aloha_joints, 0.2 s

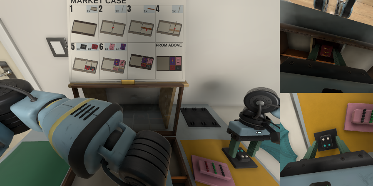R joints 125 67 -90 107 -80 102 -141, 439 -373 34, -27 0 -96, -3 100 0, 60. L joints 132 10 -95 124 -86 83 -66, 320 -11 30, 0 0 -100, -1 100 0, 45. Torso joints 297. Base. Head 0 32. Camera 237 0 420, 85 0 -53, 0 -100 0
[2.303, 0.176, -1.658, 2.162, -1.495, 1.443, -1.154, 0.41, 2.176, 1.167, -1.578, 1.864, -1.389, 1.784, -2.453, 0.54, 0.297, 0.000, 0.000, 0.000, 0.000, 0.560]

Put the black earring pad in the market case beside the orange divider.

[2.303, 0.176, -1.658, 2.162, -1.495, 1.443, -1.154, 0.41, 2.171, 1.168, -1.580, 1.865, -1.393, 1.778, -2.452, 0.54, 0.297, 0.000, 0.000, 0.000, -0.001, 0.561]
